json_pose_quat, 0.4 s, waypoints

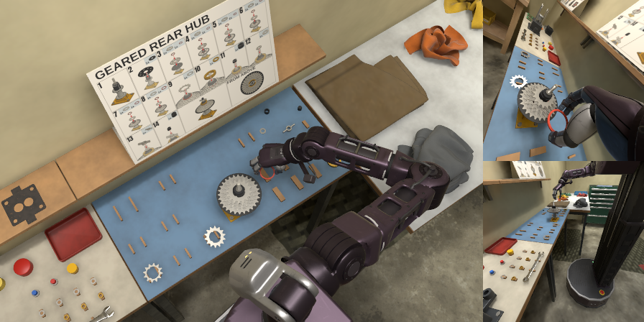R 365 -288 976, 7 4 -100, 71 70 8, 37, tips 13 14 105, 20 64 106, 6 63 105, -8 35 52, -18 33 47. Base. Camera 14 114 2256, 30 -26 -92, -67 -74 -1
{"arm": {"position": [0.365, -0.288, 0.976], "rotation": [0.026, 0.387, 0.921, 0.034], "gripper": 0.037, "thumb": [0.013, 0.014, 0.105], "index": [0.020, 0.064, 0.106], "middle": [0.006, 0.063, 0.105], "ring": [-0.008, 0.035, 0.052], "little": [-0.018, 0.033, 0.047]}, "base": [0.000, 0.000, 0.000]}

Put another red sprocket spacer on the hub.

{"arm": {"position": [0.388, -0.219, 0.992], "rotation": [0.032, 0.372, 0.926, 0.050], "gripper": 0.022, "thumb": [0.013, 0.018, 0.104], "index": [0.019, 0.061, 0.106], "middle": [0.005, 0.062, 0.105], "little": [-0.018, 0.034, 0.046]}}
